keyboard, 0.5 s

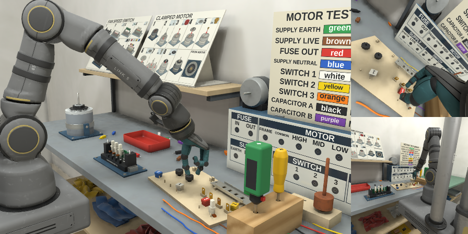R 45 341 824, -11 99 -4, 90 11 42, 9, tips 13 24 105, 13 54 105, 5 37 62. Base. Camera 442, 0 23 97, 100 0 0

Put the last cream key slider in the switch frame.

> d31 f21 s37 k1 e1 j1
